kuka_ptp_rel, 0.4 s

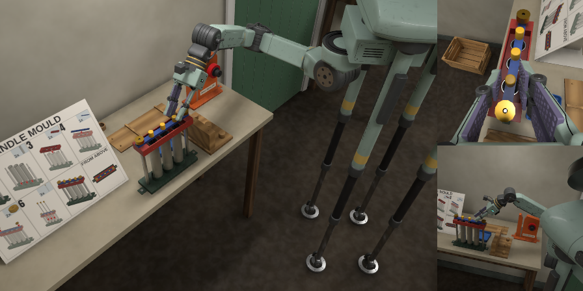R joints 49 81 -65 118 -91 71 6, 723 189 234, 34 63 -70, 88 -48 0, 25. Torso joints 609. Base. Camera 525 1042 1003, 5 -69 -73, -100 -8 1

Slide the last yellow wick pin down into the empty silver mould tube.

PTP_REL {A1 -0.44, A2 2.94, A3 3.60, A4 -1.54, A5 3.71, A6 2.01, A7 0.25}
GRIP(64.9)
